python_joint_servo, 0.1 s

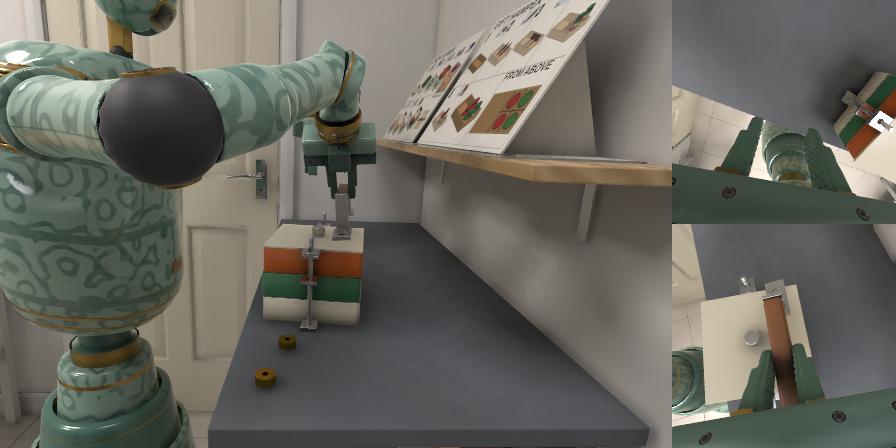R joints 92 48 -71 113 124 -84 3, 470 -101 236, 13 56 -82, 99 -12 8, 19. L joints 131 49 -111 117 145 -103 105, 414 213 240, 0 -1 -100, 17 -99 0, 44. Torso joints 323. Base. Camera 415 -803 335, 6 97 -22, 100 -6 4
right.servo_j([1.609, 0.841, -1.244, 1.969, 2.165, -1.459, 0.058])
right.gripper.move(0.019)
left.servo_j([2.293, 0.856, -1.929, 2.042, 2.522, -1.803, 1.838])
left.gripper.move(0.044)
torso.move(0.323)
base.move(0.000, 0.000, 0.000)

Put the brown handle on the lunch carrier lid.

right.servo_j([1.631, 0.767, -1.276, 2.019, 2.137, -1.431, 0.202])
right.gripper.move(0.010)
left.servo_j([2.292, 0.857, -1.929, 2.044, 2.521, -1.802, 1.838])
